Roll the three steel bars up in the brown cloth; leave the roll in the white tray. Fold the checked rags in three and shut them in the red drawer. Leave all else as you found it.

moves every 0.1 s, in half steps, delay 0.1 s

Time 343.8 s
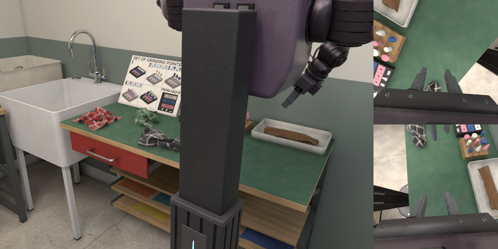C523 R588582499457585531558500581039e663504422 L548593537500600500490500401041e483498559

hold
hold
hold
L499500498
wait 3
B498503500
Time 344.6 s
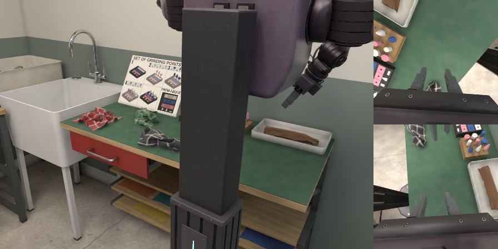C523 R588582499457585531558500581039e663504422 L548593537500600500490500401041e483499559

B494510500
B488520500
B481530500
B475539500
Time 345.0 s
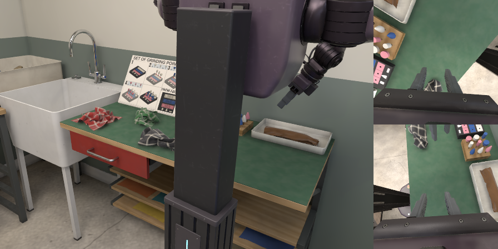C523 R582583500457585531558500581039e658504422 L543593537500600500490500401041e478499559

B471546500
L493500499500498500500 B469551500
B468554499
B468553499
